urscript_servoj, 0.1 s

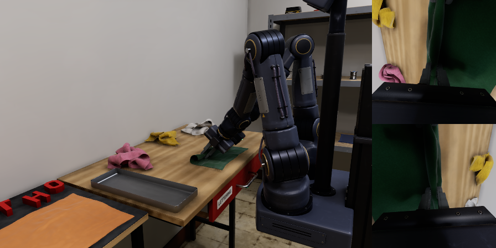R joints -68 24 -38 134 -89 22 22, 410 -80 822, 65 0 -76, 76 0 65, 14. L joints -57 25 -20 131 -86 30 22, 410 49 822, 64 -1 -77, -77 0 -64, 13. Torso joints 358. Base. Camera -106 1013 1219, 52 -82 -24, -85 -53 -3
servoj([-1.1843, 0.4186, -0.6564, 2.3458, -1.5473, 0.3846, 0.3893]) # right
rq_move(223) # right
servoj([-1.0027, 0.4314, -0.3524, 2.2928, -1.5029, 0.5179, 0.3909]) # left
rq_move(224) # left
set_torso([0.358])
set_base([0.000, 0.000, 0.0000])

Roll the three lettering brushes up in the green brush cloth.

servoj([-1.1818, 0.4202, -0.6554, 2.3440, -1.5455, 0.3836, 0.3868]) # right
rq_move(228) # right
servoj([-1.0012, 0.4327, -0.3523, 2.2912, -1.4975, 0.5168, 0.3859]) # left
rq_move(230) # left
set_base([0.000, 0.000, 0.0002])
